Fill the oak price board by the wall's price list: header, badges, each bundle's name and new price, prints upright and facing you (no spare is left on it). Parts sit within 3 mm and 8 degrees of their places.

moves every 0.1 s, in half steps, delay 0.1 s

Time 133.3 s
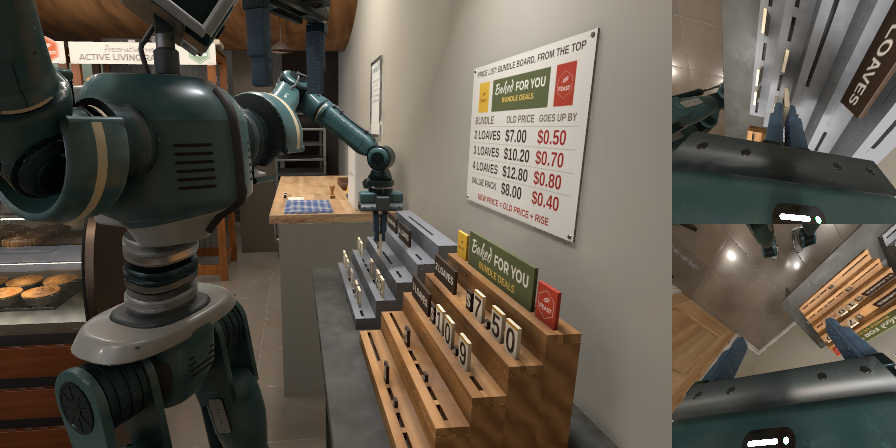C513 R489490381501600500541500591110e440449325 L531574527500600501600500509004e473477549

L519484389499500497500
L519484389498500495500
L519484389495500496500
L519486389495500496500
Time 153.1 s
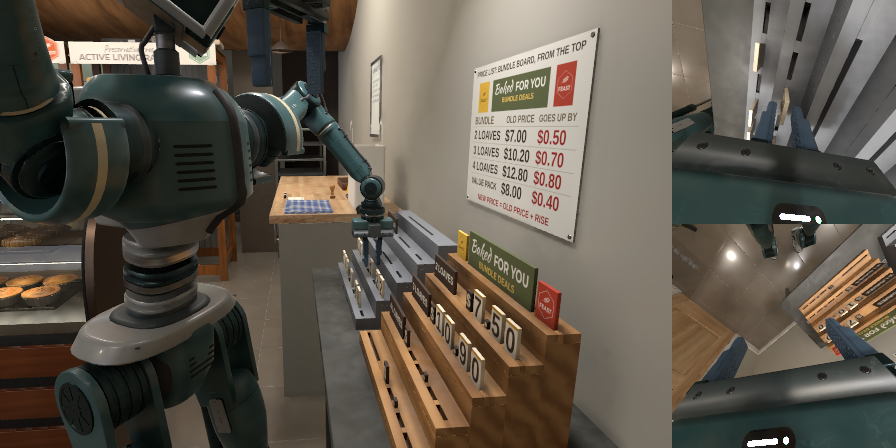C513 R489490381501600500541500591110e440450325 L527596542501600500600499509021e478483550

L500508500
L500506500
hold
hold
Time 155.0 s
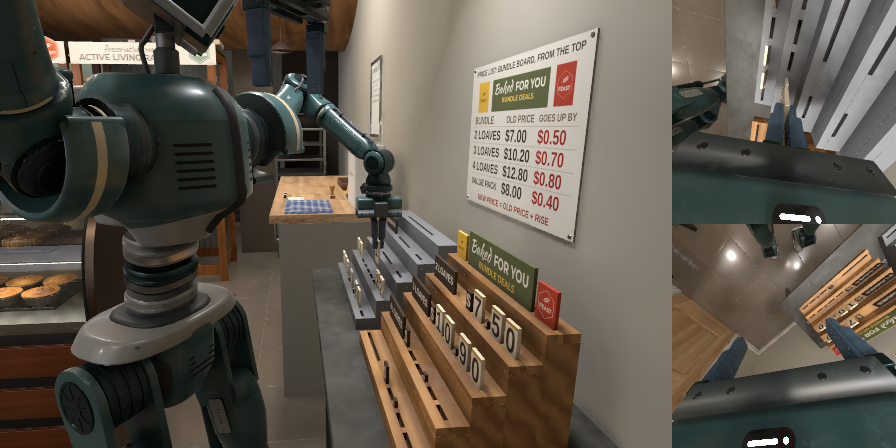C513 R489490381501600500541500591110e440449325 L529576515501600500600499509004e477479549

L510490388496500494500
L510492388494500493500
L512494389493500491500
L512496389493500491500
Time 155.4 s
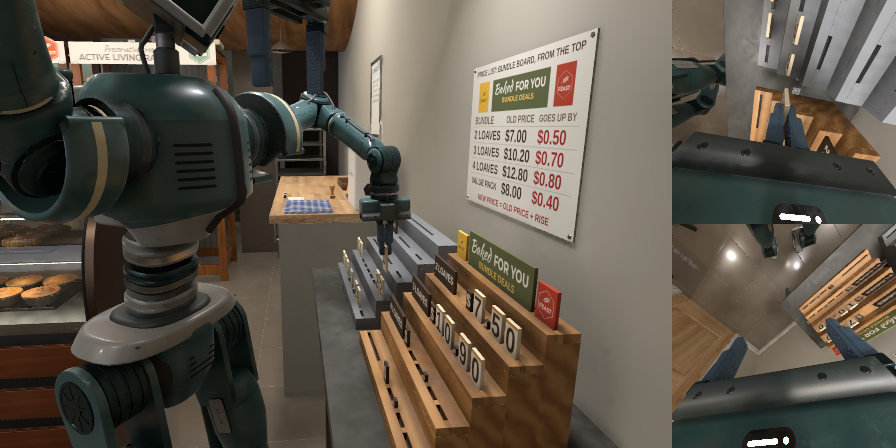C513 R489490381501600500541500591110e440449325 L531574490504600497600496509004e489491549

L511500387493500491500
L511504387493500491500
L510508388495500492500
L510510390496502494500e578602414
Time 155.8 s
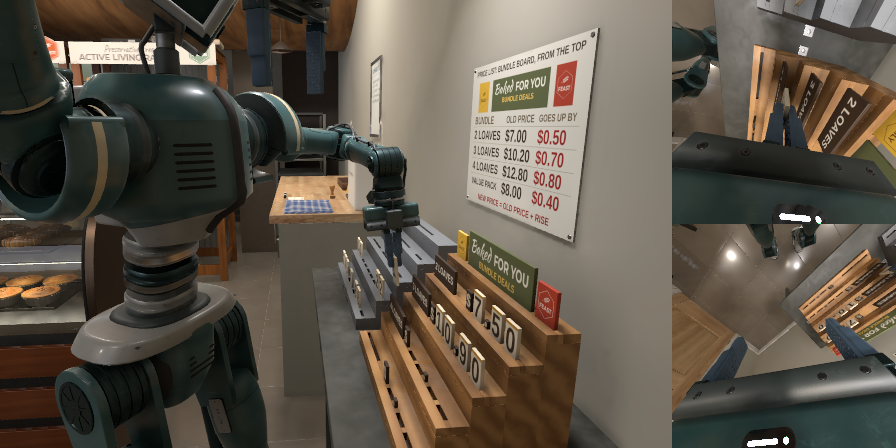C513 R489490381501600500541500591110e440449325 L534573466511599492599490509004e506514542

L510512390498502495500
L509516392497500497500
L507528409
L506538429
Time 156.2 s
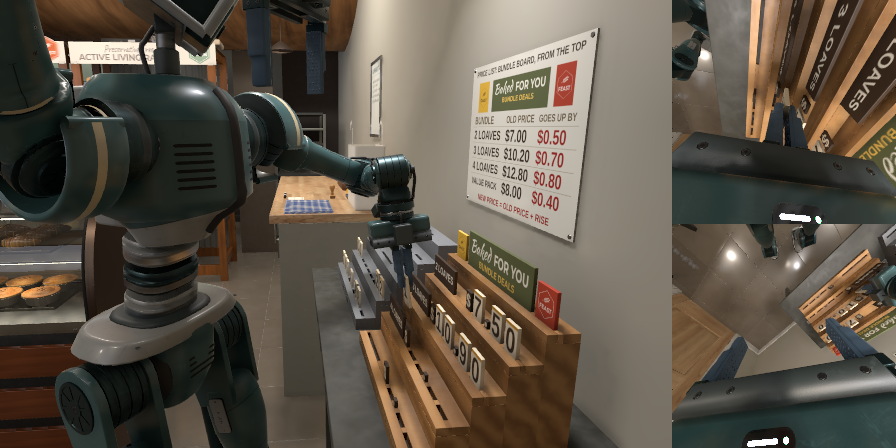C513 R489490381501600500541500591110e440449325 L536576442514598490599486509004e522534522

L502548456
L500552478
L499544491
L501528498
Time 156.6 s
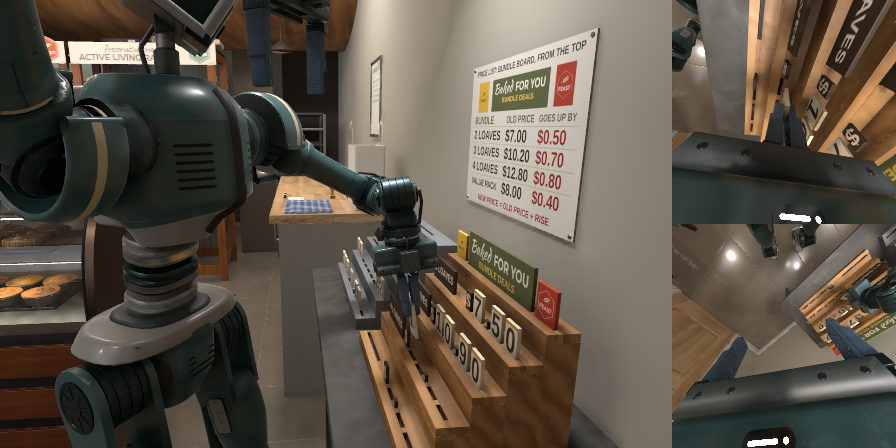C513 R489490381501600500541500591110e440449325 L537586432515598490599486509004e524542512

L500514500
hold
hold
hold
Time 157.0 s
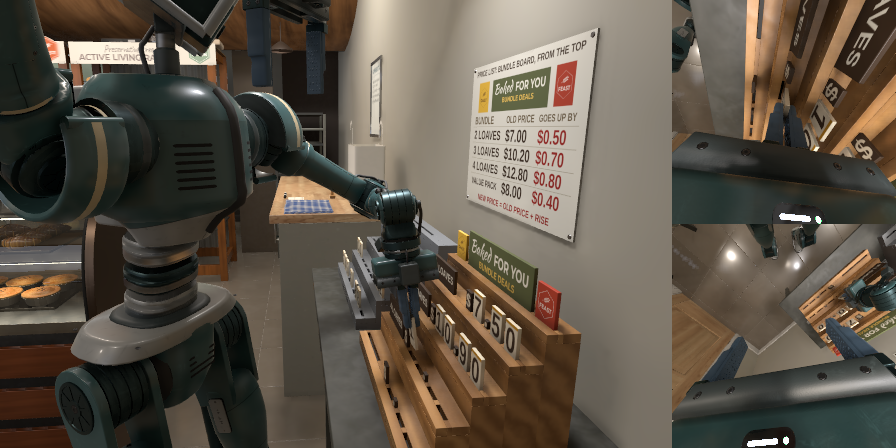C513 R489490381501600500541500591110e440449325 L537590432515598490599486509004e523544512

hold
L500502500
L500506500
L500510500
L500512500501500498500
L499512502
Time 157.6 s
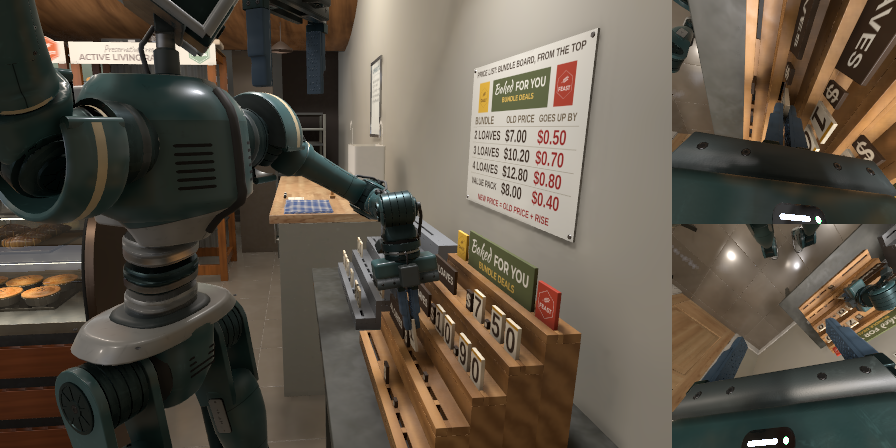C513 R489490381501600500541500591110e440449325 L537591432515598490599486509004e523544512

L499512502
L500512500502500501500
L498510499
L498508499
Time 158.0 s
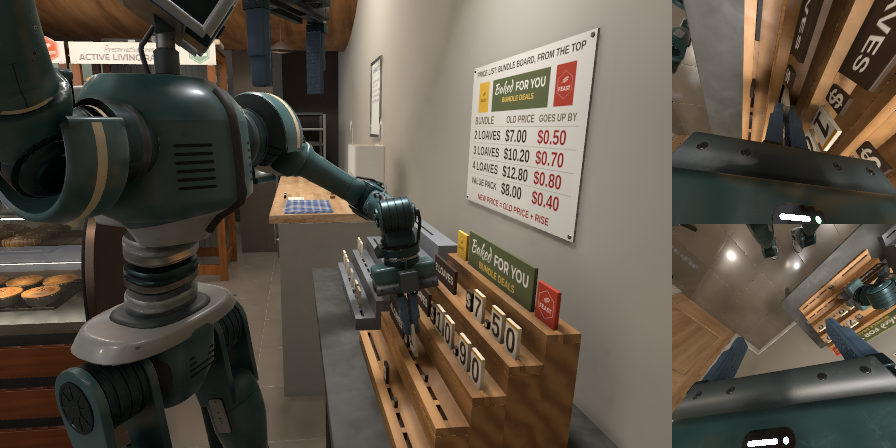C513 R489490381501600500541500591110e440449325 L537594432515598491599486509004e522545512

L493504502
L490504503
L496506505500500504500
L500506504502500511500
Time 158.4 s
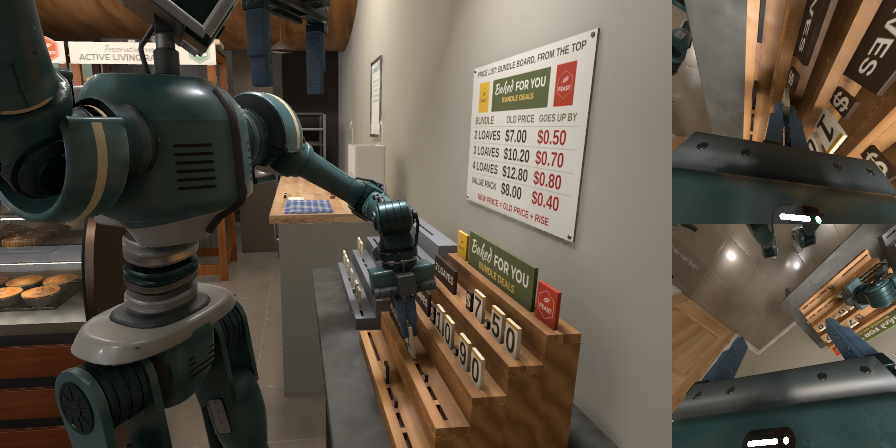C513 R489490381501600500541500591110e440449325 L536595432516598491598485509004e522545512

L501506503505500515500
L502508501508500512500
L502508501510500512500
L503508499510500512500
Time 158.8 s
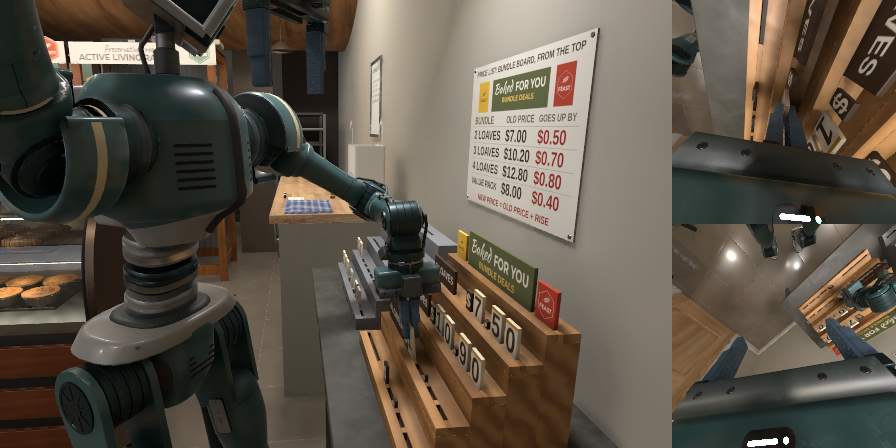C513 R489490381501600500541500591110e440449325 L536596432508599493599492509004e523545510

L503508499509500510500
L503510499
L503510499503500503500
L503506499503500503500
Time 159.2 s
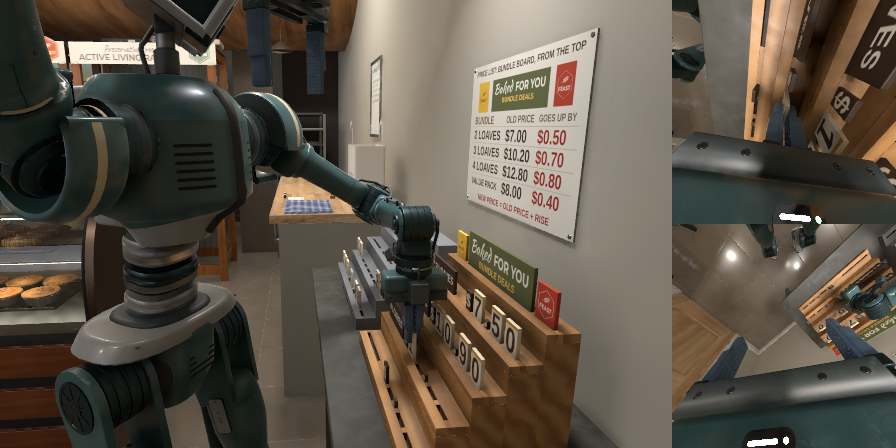C513 R489490381501600500541500591110e440449325 L537597431502600498600498509004e524546506

hold
hold
L500502500
L500502500500500500517
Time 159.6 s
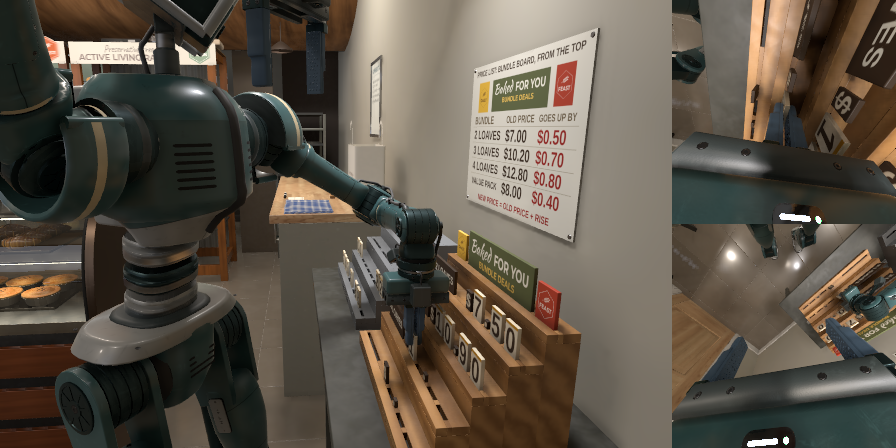C513 R489490381501600500541500591110e440449325 L537598431500600500600500509004e525546505

hold
hold
hold
hold
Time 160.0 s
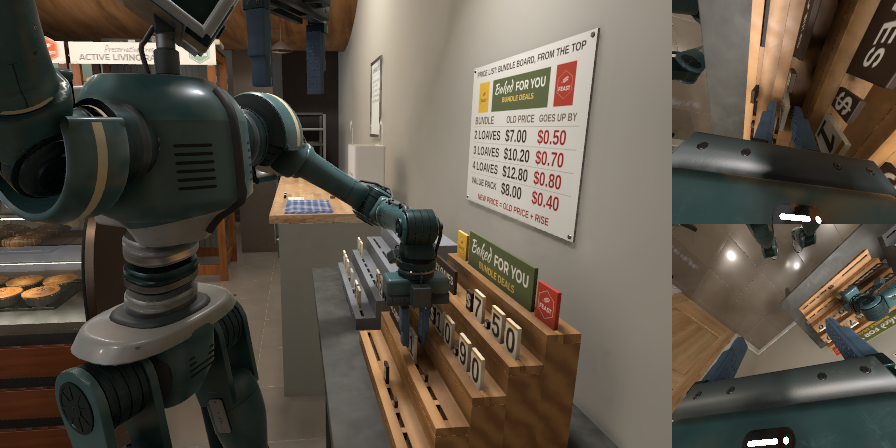C513 R489490381501600500541500591110e440450325 L537598431500600500600500509021e525547505

L499492502
L500482504
L500470517
L498462533
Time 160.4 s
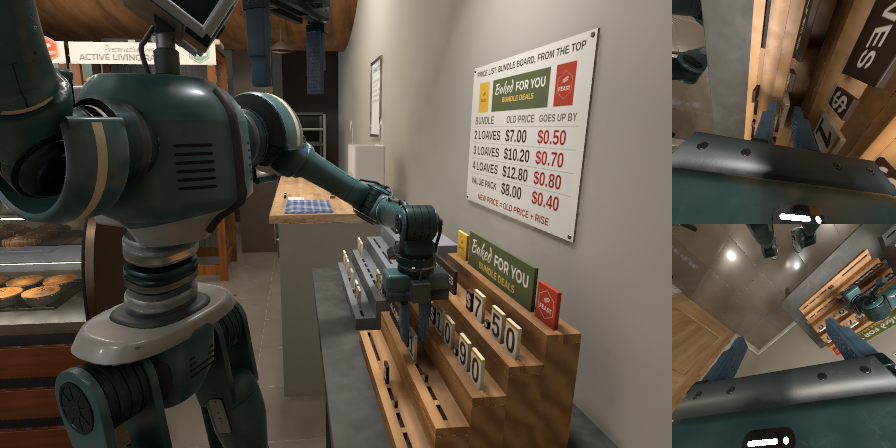C513 R489490381501600500541500591110e440449325 L537596432500600500600500509021e525546506

L492466559
L491478584
L489490601
L487494606
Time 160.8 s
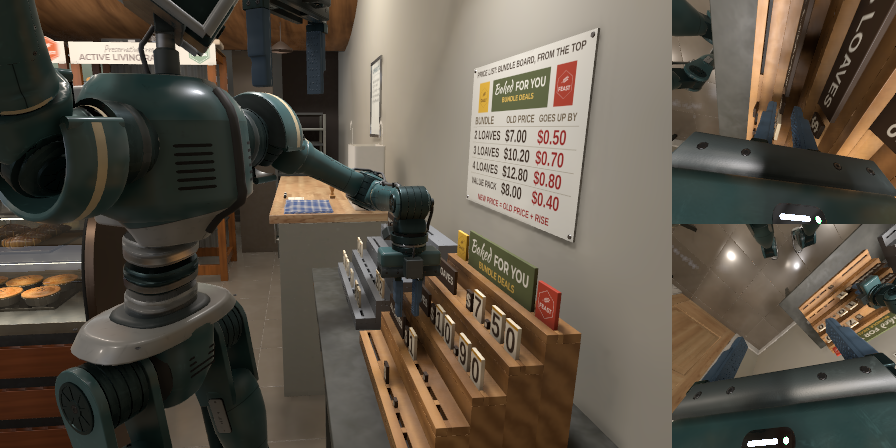C513 R489490381501600500541500591110e440450325 L536590447500600500600500509021e522539518

L485494606
L487496606
L487496606
L485496608
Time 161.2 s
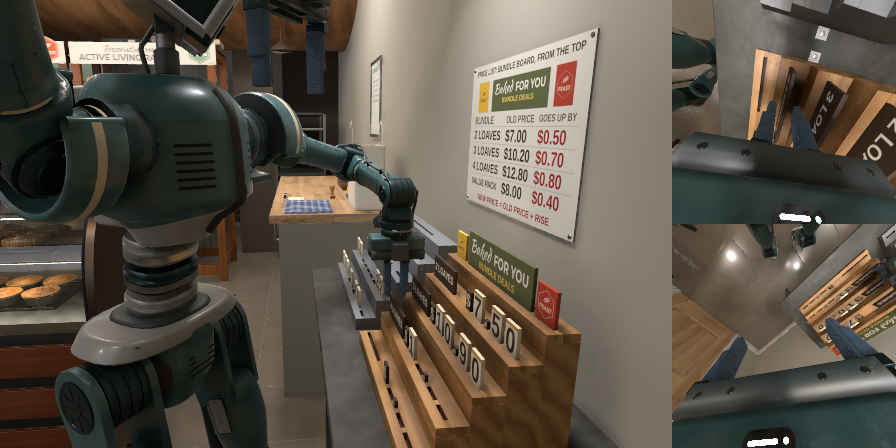C513 R489490381501600500541500591110e440450325 L533589470500600500600500509021e510523538

L485498606
L485500608
L485500608e438396517
L485500608e439412509
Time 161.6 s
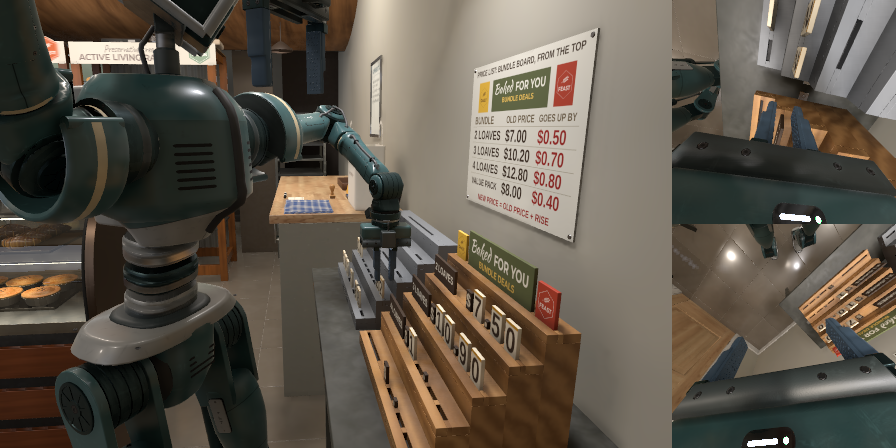C513 R489490381501600500541500591110e440450325 L530588493500600500600500509021e496498548

L485502606e446424501
L484504605
L483504607
L483506607
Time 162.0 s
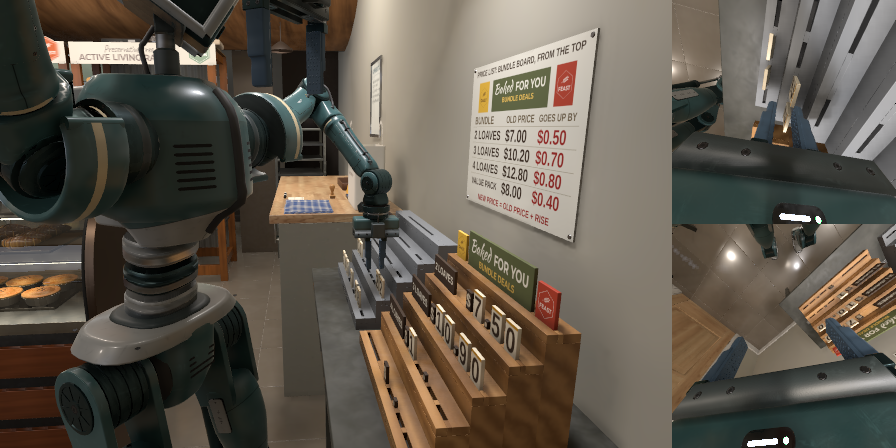C513 R489490381501600500541500591110e440450325 L526589516500600500600500509021e485482548

L481506606
L482506604
L481508606500500500500
L481510606
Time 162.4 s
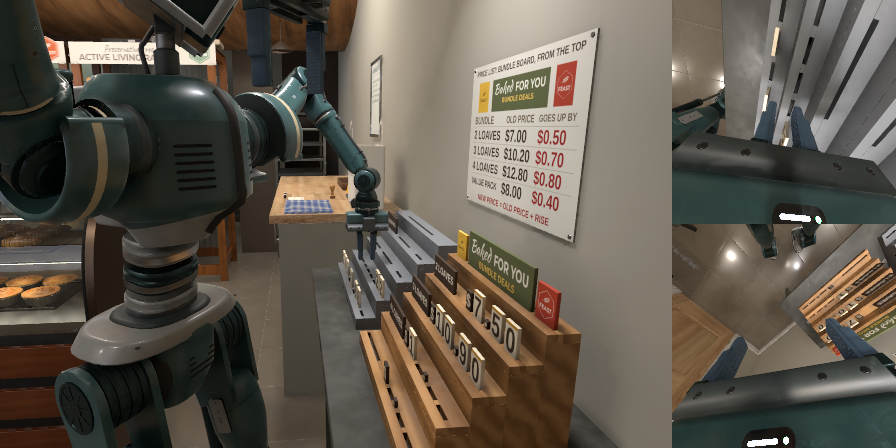C513 R489490381501600500541500591110e440450325 L522590539500600500600500509021e478475547

L481510606
L480510604
L480512604
L480514604
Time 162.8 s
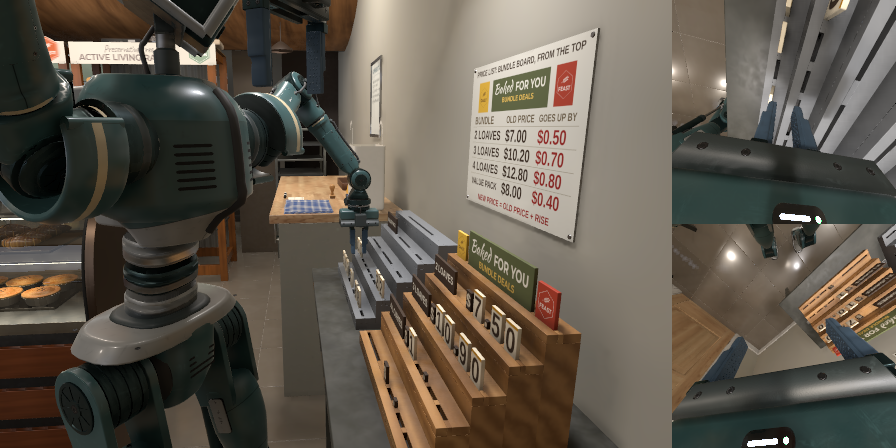C513 R489490381501600500541500591110e440450325 L518592562500600500600500509021e473478549

L477516605
L477516605
L479514601
L480516597501500498500
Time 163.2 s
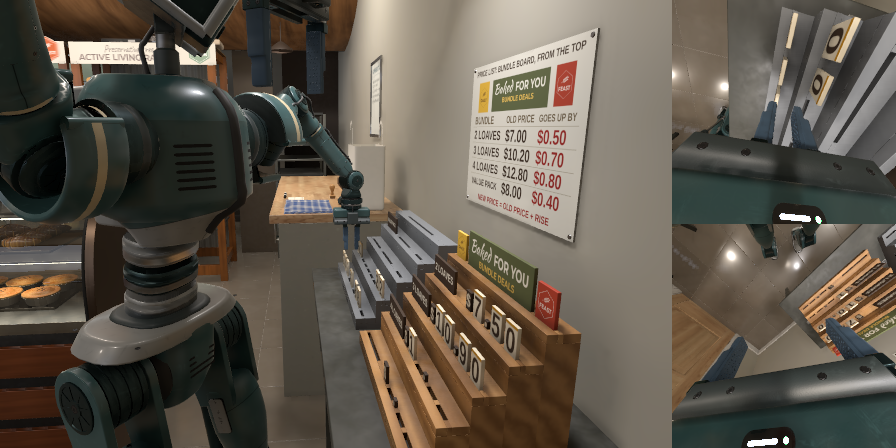C513 R489490381501600500541500591110e440450325 L513595585500600500600500509021e470486552

L481518583
L485518567
L491516546
L494512528
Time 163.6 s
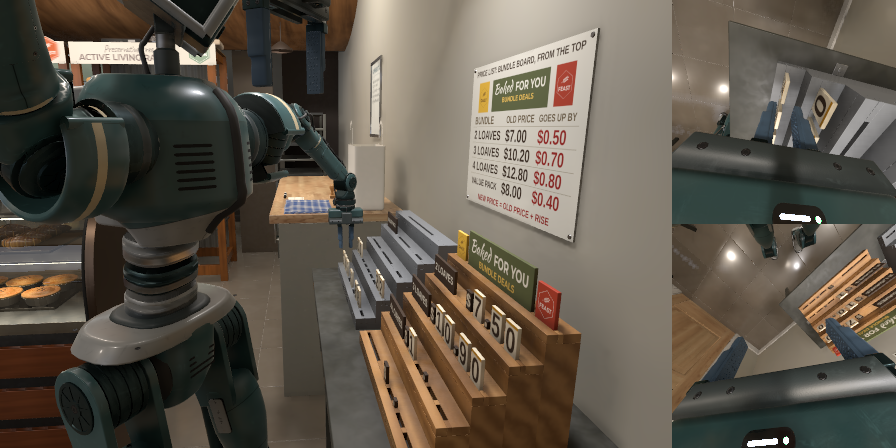C513 R489490381501600500541500591110e440450325 L509599601501600500600499509021e472497554

L497508514
hold
hold
hold
hold
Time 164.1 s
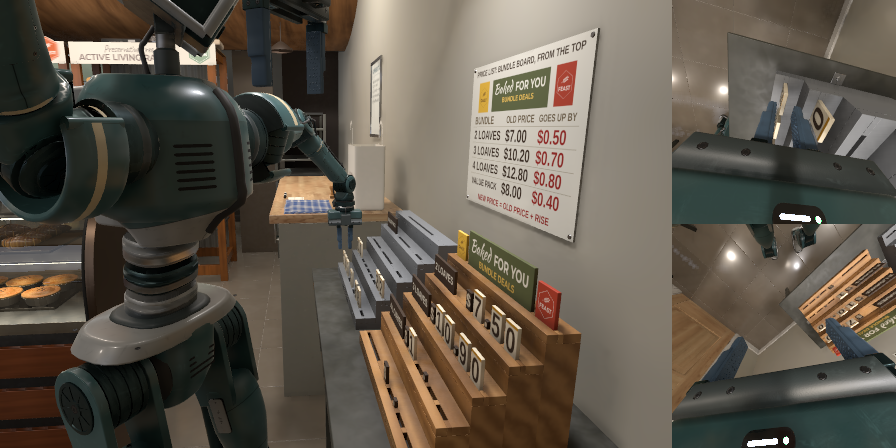C513 R489490381501600500541500591110e440450325 L509601604501600500600499509021e474501554

L497510501
L497522503
L499532502e504528501
Re502500501 L499534502501500503500e500534500
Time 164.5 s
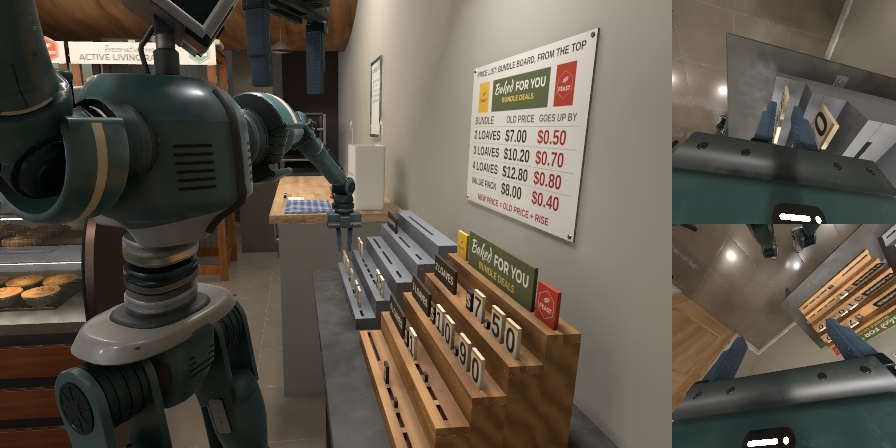C513 R489490381501600500541500591110e440450325 L508604604501600500600499509021e474503554

L500526500e496528499
L500516500500500500478
L499508502
L500504500
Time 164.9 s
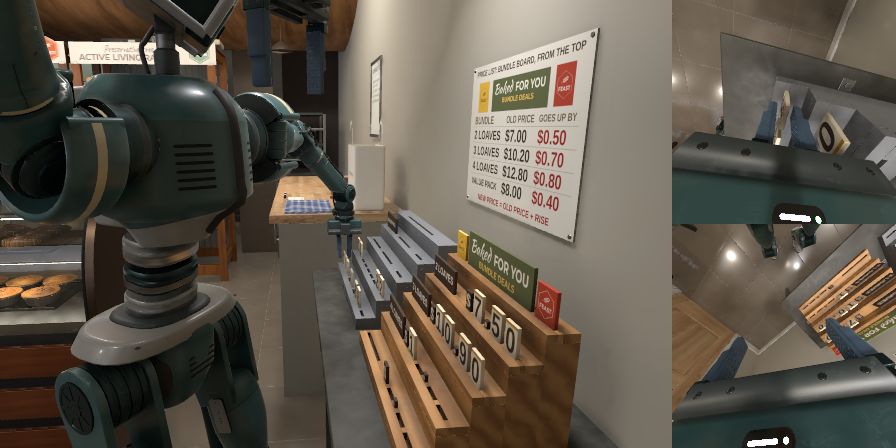C513 R489490381501600500541500591110e440450325 L508609604500600500600500509015e474508554

hold
hold
hold
hold
L500490500
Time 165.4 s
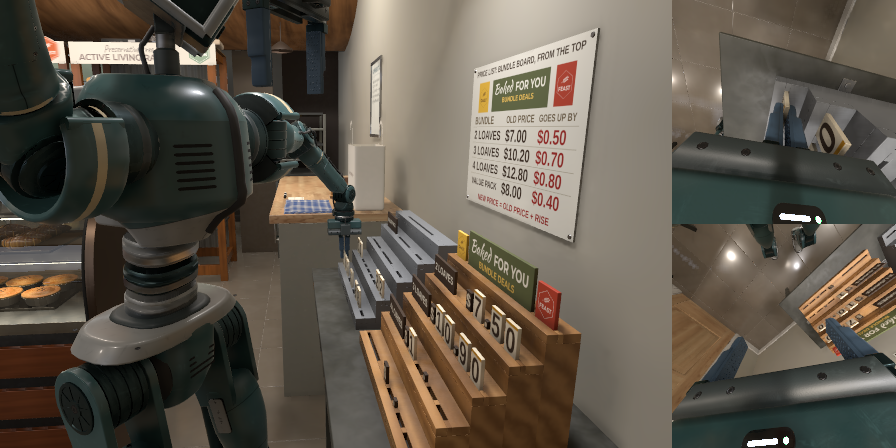C513 R489490381501600500541500591110e440450325 L508609604500600500600500509004e474509554

L500476500
L498454499
L500436496
L501430485
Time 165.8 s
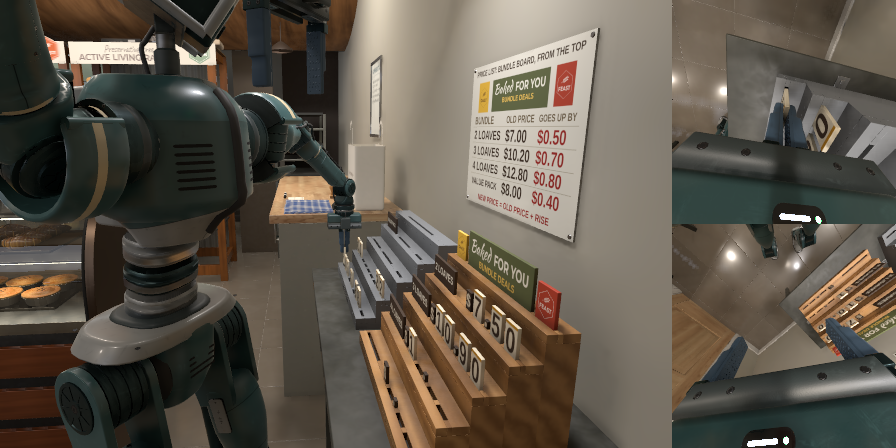C513 R489490381501600500541500591110e440450325 L508602604500600501600500509004e472505554

L505434470
L509448442
L512464417
L515476403
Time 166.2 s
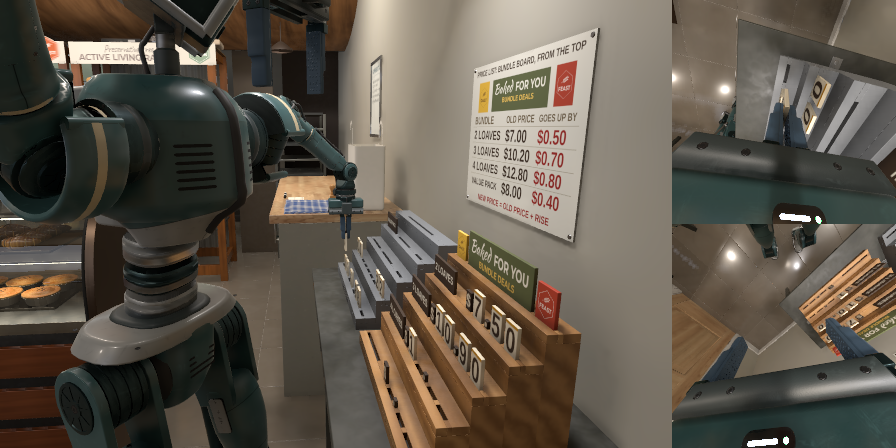C513 R489490381501600500541500591110e440450325 L509589595500600501600500509004e465492554

L516480395499500502500
L515482392
L515482392
L515482394
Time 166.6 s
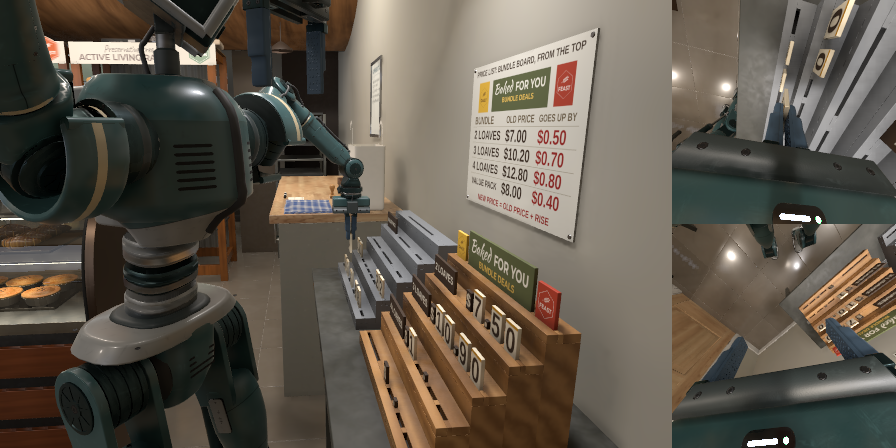C513 R489490381501600500541500591110e440450325 L513585572499600501600500509004e462481550

L516482395
L517484393498500499500
L516486395
L515488394499500497500
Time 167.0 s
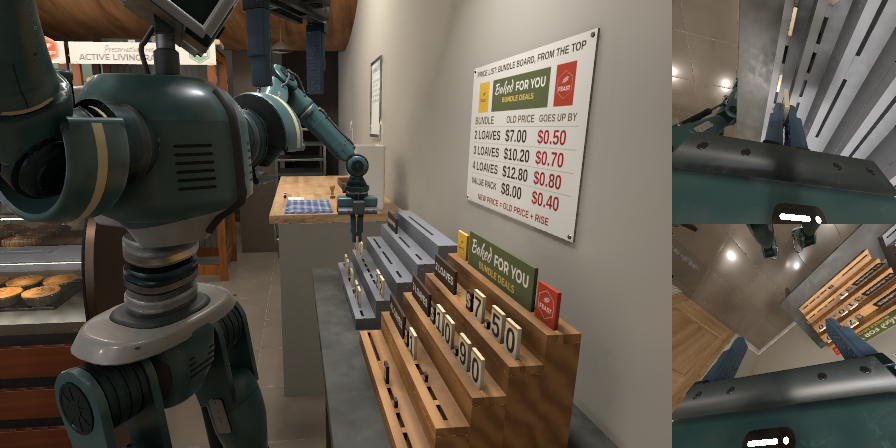C513 R489490381501600500541500591110e440450325 L517581549500600501600500509004e463473547

L515488392497500497500
L518488391495500496500
L517490393495500496500
L517492393496500494500
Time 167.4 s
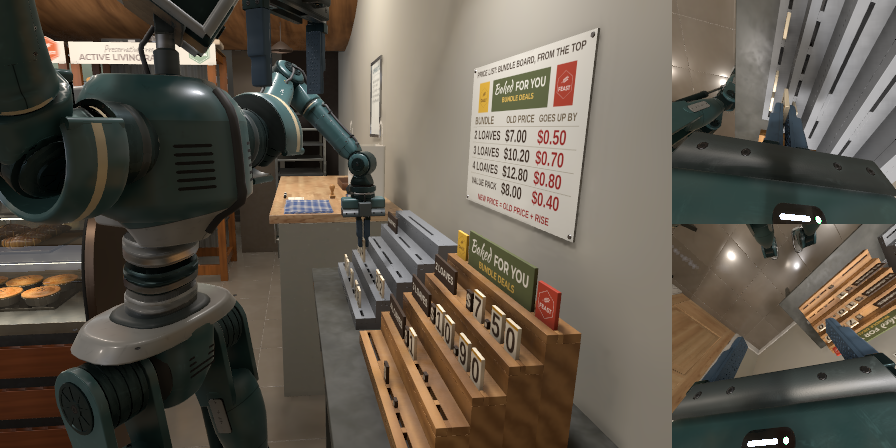C513 R489490381501600500541500591110e440450325 L521578526503600499600497509004e468471546

L517492393496500494500e537530510
L518492391496500494500e544544515
L520494392494500493500
L519496394494500493500
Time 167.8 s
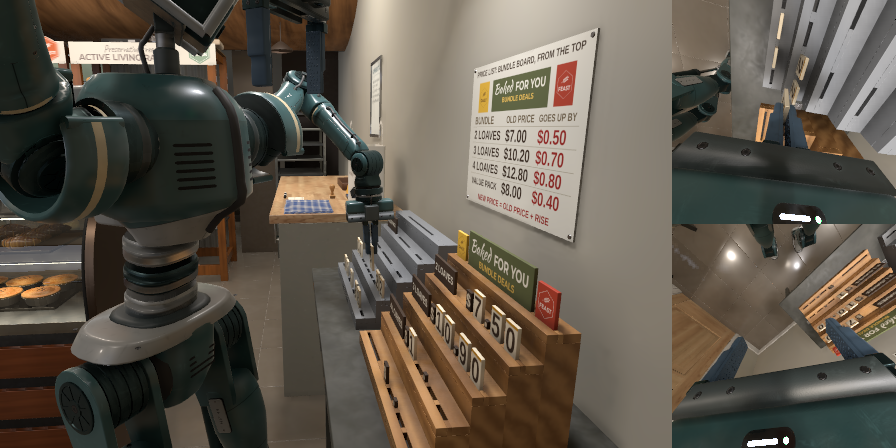C513 R489490381501600500541500591110e440449325 L524576503507600496599493509004e476477548

L517496393496500494500
L518498391496500494500
L520498392496500494500
L520500392496500494500
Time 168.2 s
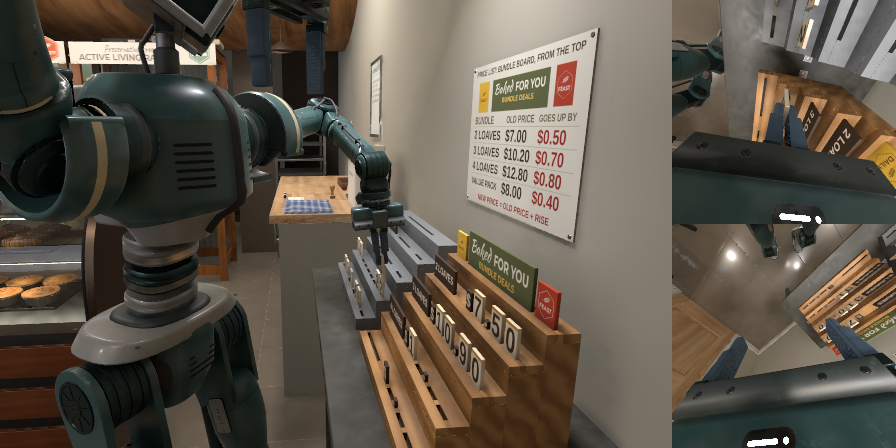C513 R489490381501600500541500591110e440449325 L528576479511599493599489509004e492493549

L518500391
L518502391497500497500
L518502391497500497500
L516504391e574588400
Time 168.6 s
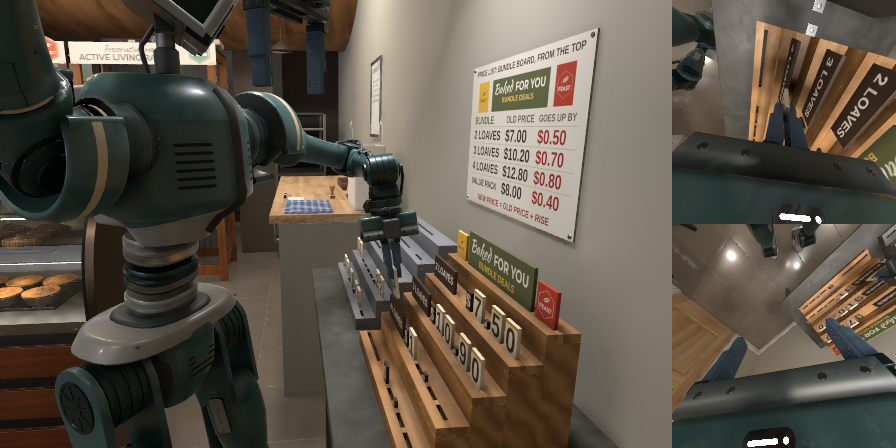C513 R489490381501600500541500591110e440449325 L532576456514599490599487509004e511521538

L516504391e567570391
L517506393
L515510399
L511518414
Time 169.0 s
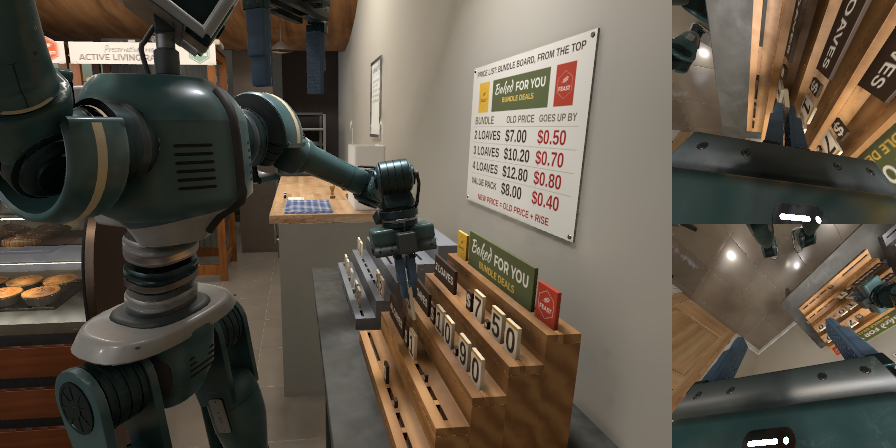C513 R489490381501600500541500591110e440450325 L536577433514599490599487509004e525538514

L509528433
L505542459
L503550480
L500542494498500499500
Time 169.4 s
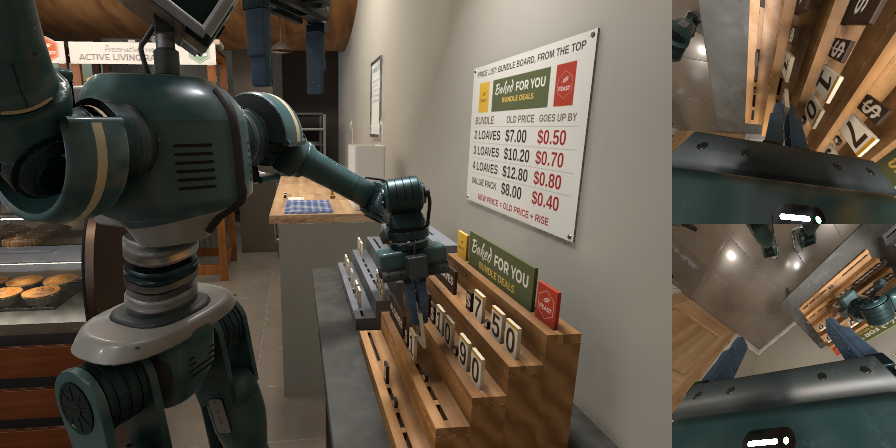C513 R489490381501600500541500591110e440450325 L538585420514599491599487509004e529544500

L500528500
hold
L500504500
L500500500
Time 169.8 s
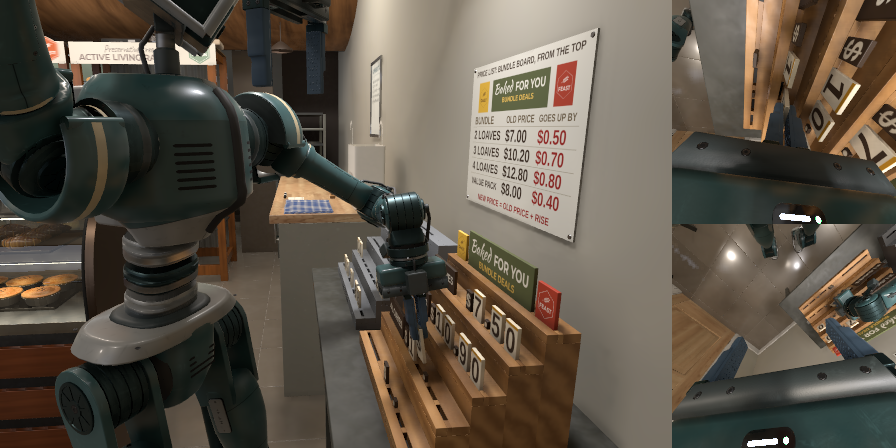C513 R489490381501600500541500591110e440450325 L538590420515598490599486509004e527546500

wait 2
L500502500
L500508500
L500512500
L498512499
L499510497
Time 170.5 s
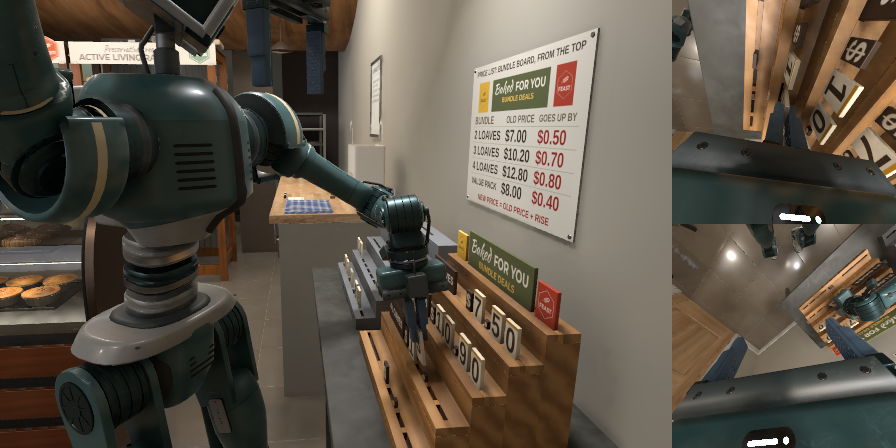C513 R489490381501600500541500591110e440450325 L538591420515598490599486509004e527547500

L501510498501502498500
L500510500
L498510499500500500500
L497510501
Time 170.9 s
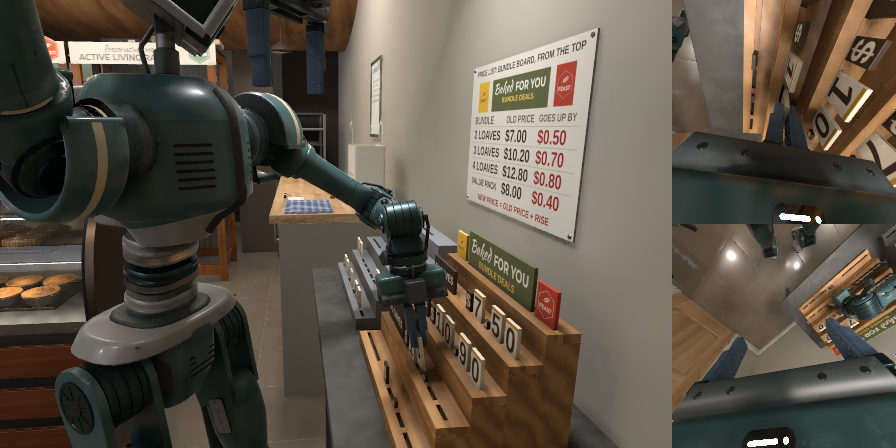C513 R489490381501600500541500591110e440450325 L538593420515598490599485508004e526547500

L493506502
L490504503
L494506504502500505500
L498506506503500510500
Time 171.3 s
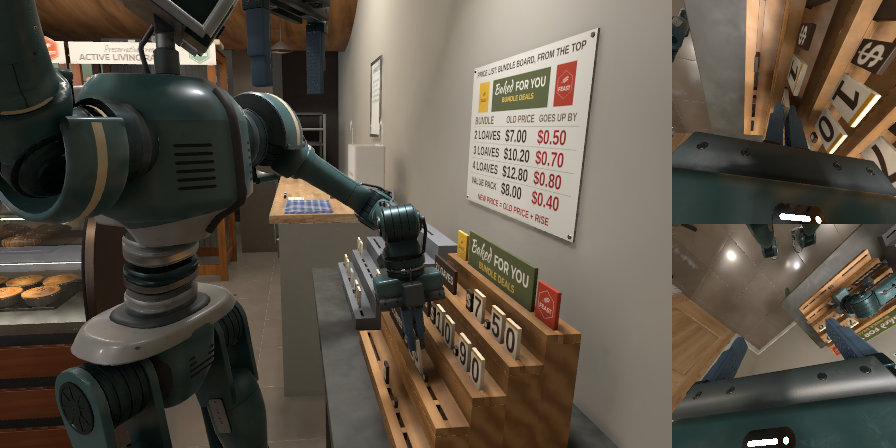C513 R489490381501600500541500591110e440450325 L537595420516598490598485509004e526548500

L500508504506500513500
L501510503508500514500
L503512499510500514500
L503510499510500512500
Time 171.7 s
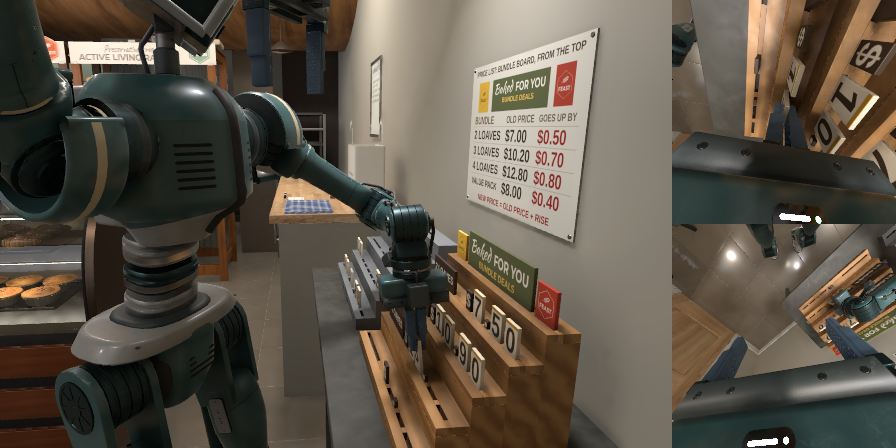C513 R489490381501600500541500591110e440450325 L537595420509599493599492509004e526548499

L503508499509500510500
L501508498506500507500
L503510497502500505500
L503508497503500503500
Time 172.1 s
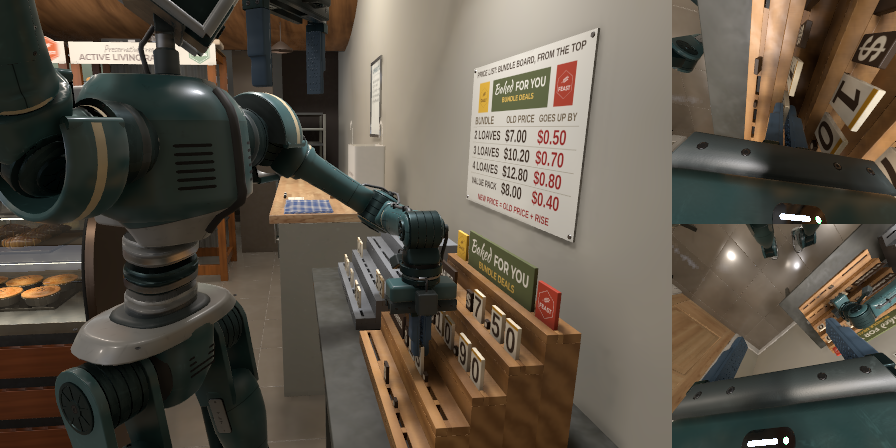C513 R489490381501600500541500591110e440450325 L538597420502600498600498509004e527548495

L501504498
hold
hold
L500500500
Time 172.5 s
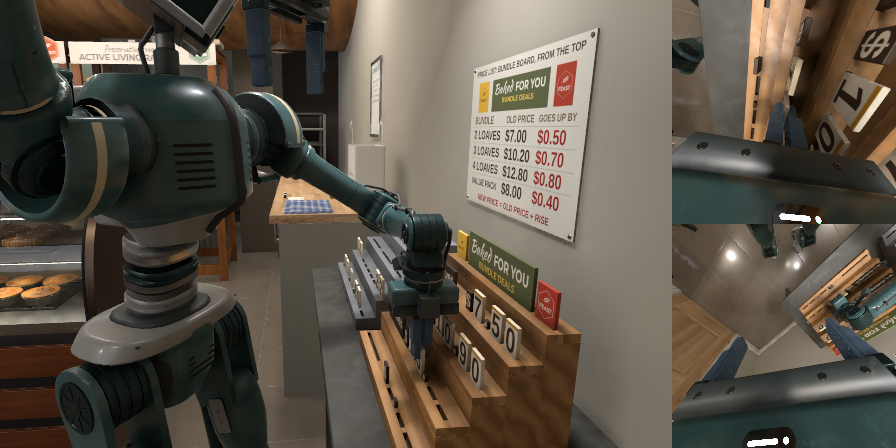C513 R489490381501600500541500591110e440450325 L538598419501600500600499509004e528548494

hold
hold
hold
L500500500500500500517
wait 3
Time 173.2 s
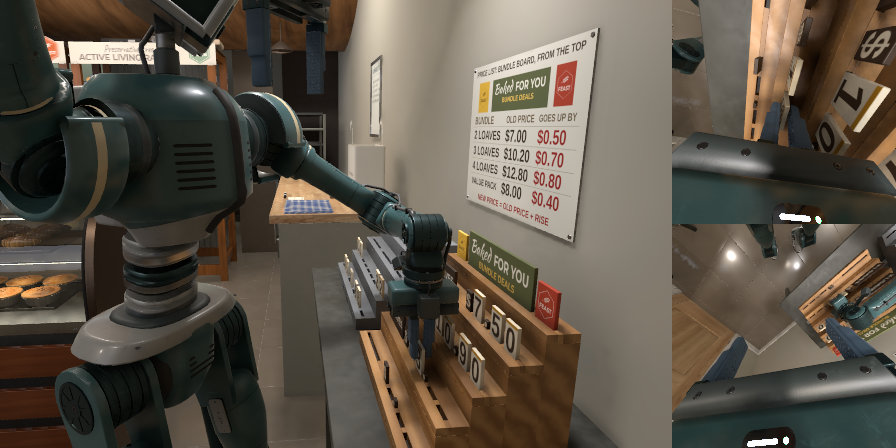C513 R489490381501600500541500591110e440450325 L538598419500600500600500509017e528548494

L502496501
L501488503
L500476511
L497464525
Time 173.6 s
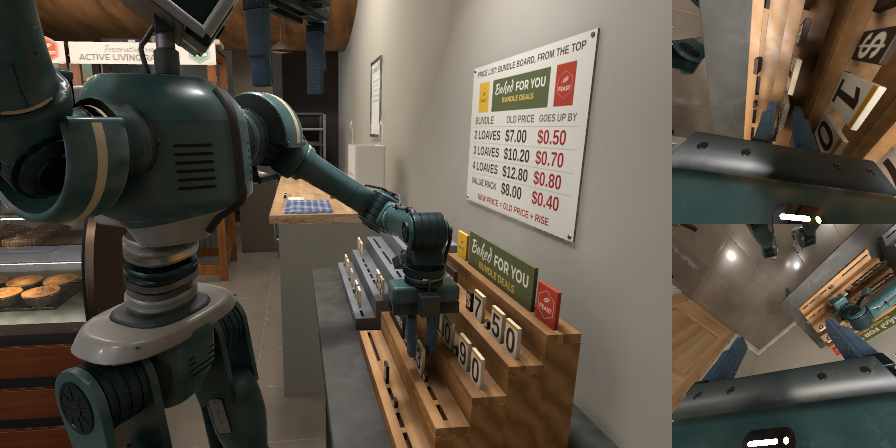C513 R489490381501600500541500591110e440450325 L538597420500600500600500509021e528548494

L496458545
L491466574
L490476595
L487482602
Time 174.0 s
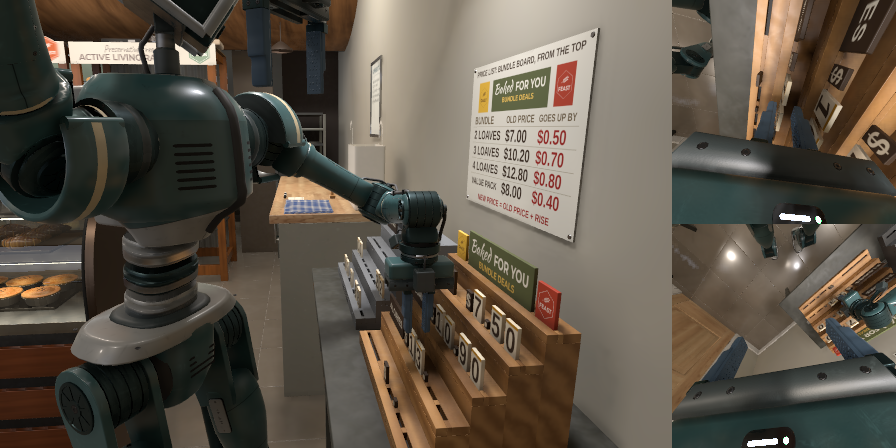C513 R489490381501600500541500591110e440450325 L537589429501600500600499509021e527544503

L486486604
L485488606
L485490606
L484494605
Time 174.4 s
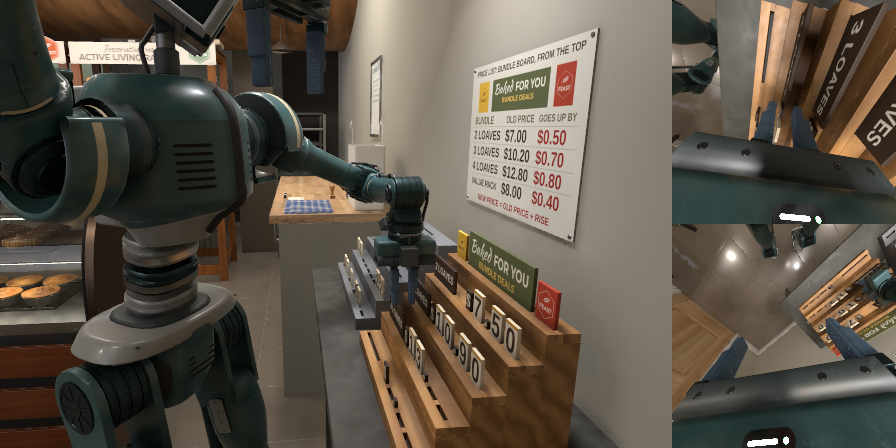C513 R489490381501600500541500591110e440450325 L535586452501600500600499509021e519534525

L484496605
L483498607
L483500607
L481504606
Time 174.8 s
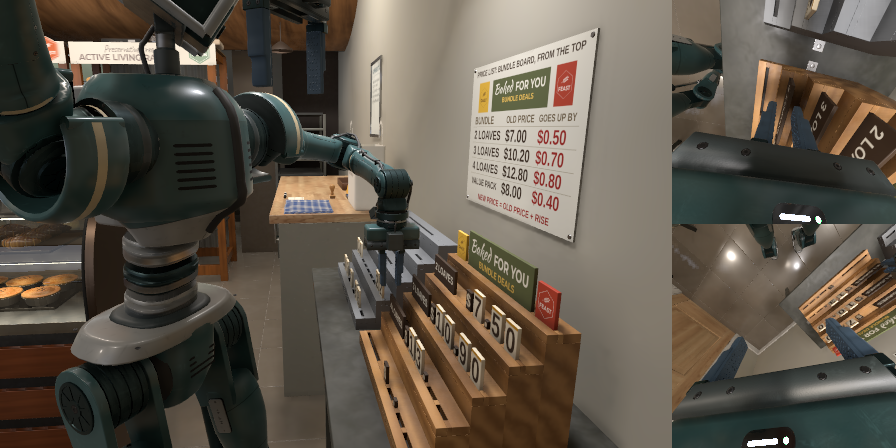C513 R489490381501600500541500591110e440450325 L531585475501600500600499509021e505513543

L480506604
L480508604e436404510
L481512606
L479514605
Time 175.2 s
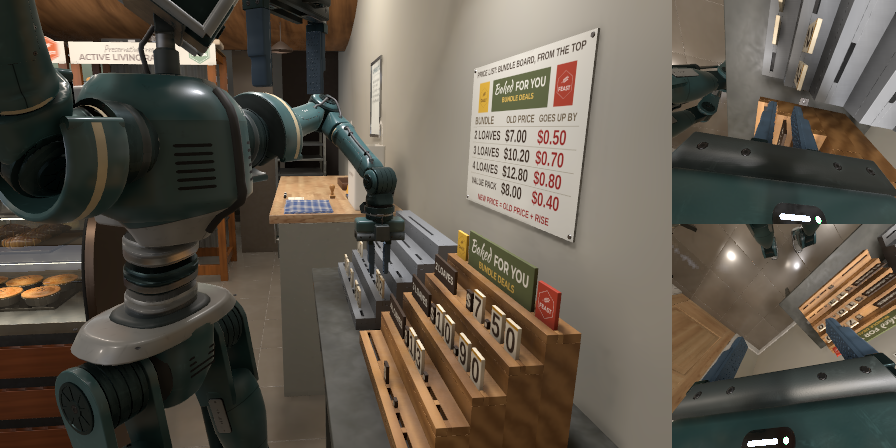C513 R489490381501600500541500591110e440450325 L527586497500600500600500508021e490489548

L477516605
L478520603
L477522600
L474524601
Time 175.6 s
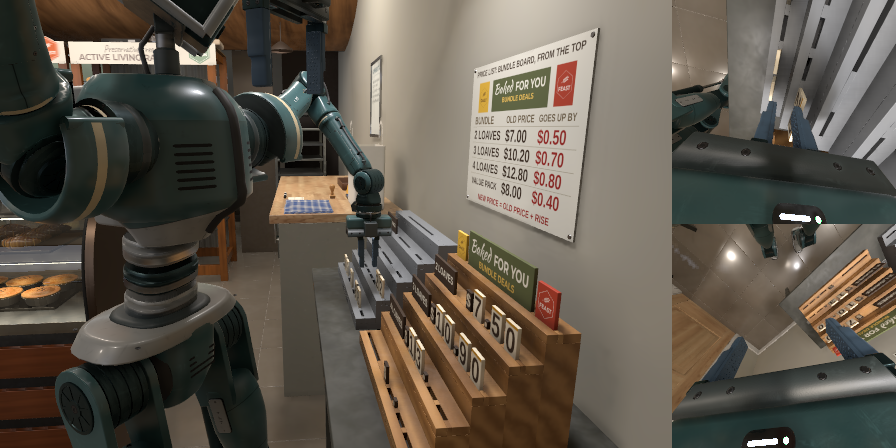C513 R489490381501600500541500591110e440450325 L522589520501600500600499509021e482477547

L475526600500500500500
L477528594
L479528584
L483528568
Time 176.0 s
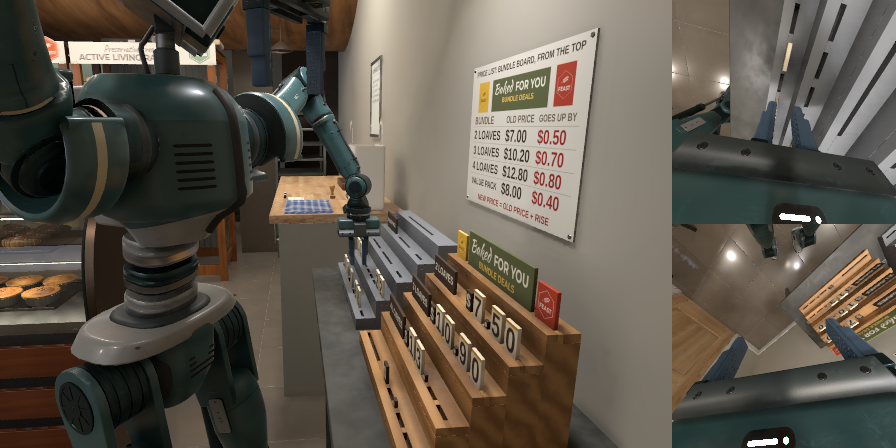C513 R489490381501600500541500591110e440450325 L516595541501600500600499509021e479475547

L487524551
L492518531
L496512516
L498506506
